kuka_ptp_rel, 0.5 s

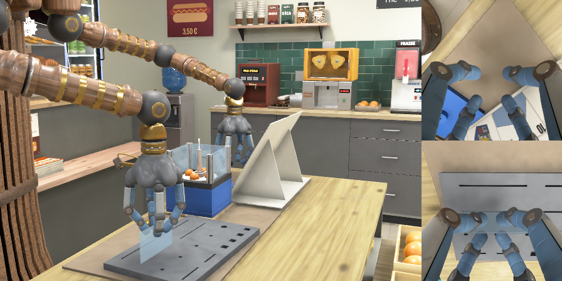R joints 71 79 -110 103 74 -73 12, 606 -440 94, 0 0 -100, 91 41 0, 26, tips 0 -22 179, 23 0 178, 0 23 179, -23 0 179. L joints 51 77 -106 86 78 -73 -66, 721 330 87, 0 0 -100, 27 96 0, 54, tips 0 36 179, 37 0 179, 0 -37 179, -36 0 179. Torso joints 513. Base. Camera 890 -1459 493, -14 97 -18, 99 14 -1

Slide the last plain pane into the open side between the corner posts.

R: PTP_REL {A1 -0.08, A2 0.01, A3 0.05, A4 0.13, A5 -0.01, A6 -0.08, A7 0.19}
R: GRIP(16.8)
R: SET_thumb({thumb_x 0.0, thumb_y 5.7, thumb_z 0.7})
R: SET_index({index_x -3.9, index_y 0.1, index_z 0.0})
R: SET_middle({middle_x -0.1, middle_y -5.2, middle_z 0.1})
R: SET_ring({ring_x 4.2, ring_y -0.1, ring_z 0.0})
L: GRIP(53.8)
